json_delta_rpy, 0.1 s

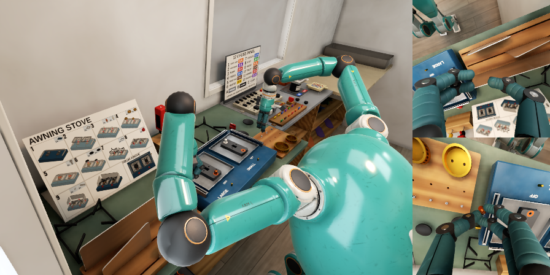R 474 -161 135, -1 4 -100, -42 91 5, 0, tips 0 -8 144, 12 12 147, -12 -1 142. L 331 391 225, 0 0 -100, 25 97 0, 20, tips 0 19 129, 12 -18 131, -12 -18 131. Base. Camera -137 725 752, 62 -56 -55, -64 -76 5

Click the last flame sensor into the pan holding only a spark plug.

{"right": {"position": {"x": -3.1, "y": 23.2, "z": 0.1}, "rotation": {"roll": 0.4, "pitch": 0.2, "yaw": 0.2}}}
